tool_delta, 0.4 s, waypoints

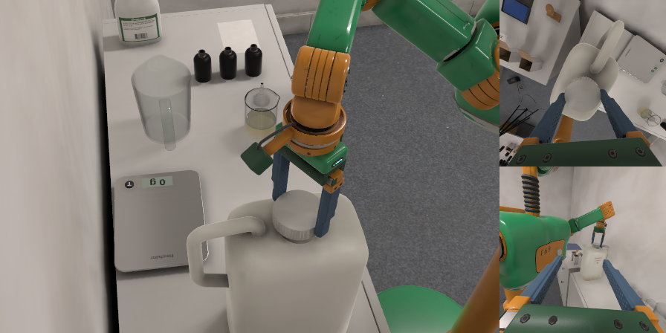R 313 537 957, -22 7 -97, -97 -5 22, 80. L 76 643 481, -2 100 -1, -68 0 73, 66. Camera 965, 1 76 65, 100 -2 0

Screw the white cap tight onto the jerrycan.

R500501502500500500500 L501501510500500597490
